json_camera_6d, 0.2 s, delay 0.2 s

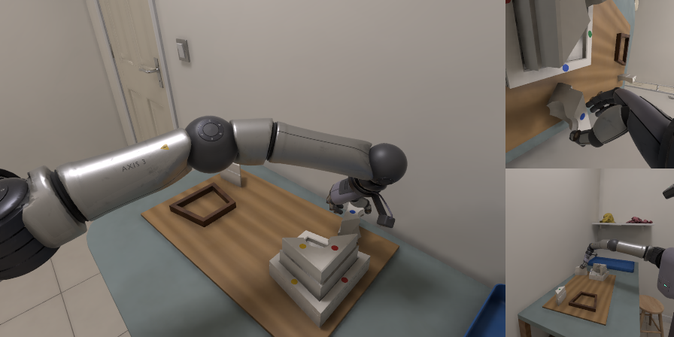R 228 94 681, 50 49 71, -83 4 56, 48, tips 13 9 105, 17 70 105, 3 70 105, -11 70 102. Base. Camera 531, -5 -86 -50
{"arm": {"position": [0.228, 0.094, 0.681], "rotation": [-0.243, 0.871, -0.428, -0.828, 0.043, 0.559], "gripper": 0.048, "thumb": [0.013, 0.009, 0.105], "index": [0.017, 0.070, 0.105], "middle": [0.003, 0.070, 0.105], "ring": [-0.011, 0.070, 0.102]}, "base": [0.000, 0.000, 0.000]}

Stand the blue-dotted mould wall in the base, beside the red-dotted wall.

{"arm": {"position": [0.229, 0.107, 0.689], "rotation": [-0.242, 0.871, -0.427, -0.828, 0.043, 0.559], "gripper": 0.048, "thumb": [0.013, 0.010, 0.105], "index": [0.017, 0.070, 0.105], "middle": [0.003, 0.070, 0.105], "ring": [-0.011, 0.069, 0.102]}, "base": [0.000, 0.000, 0.000]}
